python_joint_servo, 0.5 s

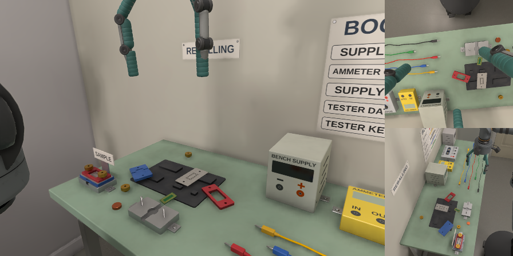R joints 53 -49 0 93 -33 104 -73, 426 -148 353, 1 -1 -100, -59 81 -1, 128. Torso joints 812. Base. Camera 146 -393 384, 74 59 -31, 61 -79 -4
arm.servo_j([0.930, -0.858, -0.002, 1.630, -0.578, 1.814, -1.274])
arm.gripper.move(0.128)
torso.move(0.812)
base.move(0.000, 0.000, 0.000)

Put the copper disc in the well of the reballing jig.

arm.servo_j([0.913, -0.996, -0.124, 1.732, -0.590, 1.848, -1.550])
